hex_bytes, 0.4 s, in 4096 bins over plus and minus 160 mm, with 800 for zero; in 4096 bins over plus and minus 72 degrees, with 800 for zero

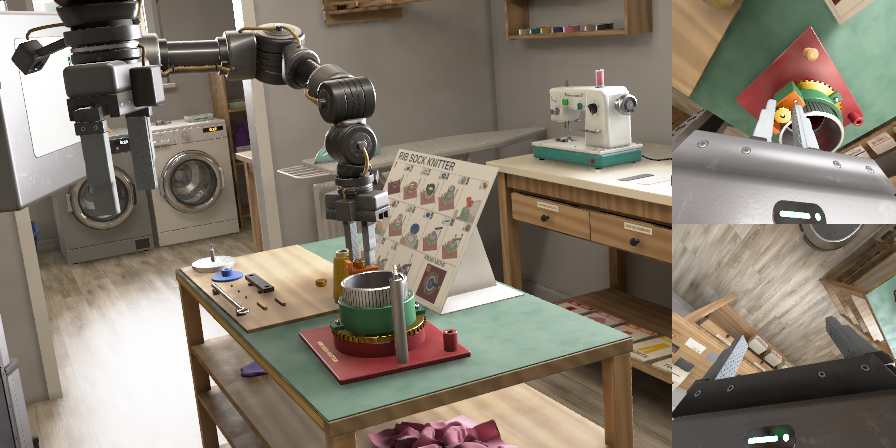R -214 130 821, 0 100 0, 8 0 100, 110. L 6 410 1532, 0 100 0, 80 0 -59, 24. Base. Camera 557, -2 22 98, 99 10 0

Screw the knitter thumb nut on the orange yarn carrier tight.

8008008008008008000007EE830800800800C19FFF800800800
